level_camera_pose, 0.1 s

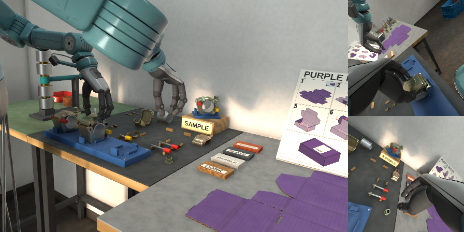R -7 189 774, 0 100 0, 82 0 57, 17, tips 15 31 124, 21 63 126, 4 63 125. L -228 232 859, -8 100 1, -85 -8 52, 40, tips 14 -19 124, 23 -73 126, 6 -74 125. Base. Camera 335, 1 25 97, 100 -6 0
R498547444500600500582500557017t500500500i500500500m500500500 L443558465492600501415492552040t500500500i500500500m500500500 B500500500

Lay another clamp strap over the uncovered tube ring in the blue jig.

Rt500499500i500501500 L443558465498600497415500553025t503484497i499508499m501508498
